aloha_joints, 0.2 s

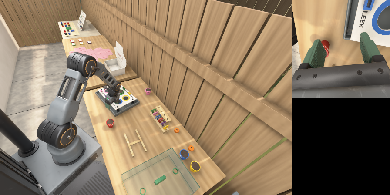R joints -14 40 106 14 41 -90, 466 130 914, -14 13 -98, 99 5 -14, 72. Torso joints 577. Base. Camera -15 -493 1691, 62 41 -67, 59 -80 6
[-0.240, 0.697, 1.853, 0.240, 0.717, -1.567, 0.77, 0.577, 0.000, 0.000, 0.000]

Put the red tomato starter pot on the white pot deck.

[-0.223, 0.611, 2.016, 0.164, 0.606, -1.416, 0.77, 0.577, 0.000, 0.000, 0.000]
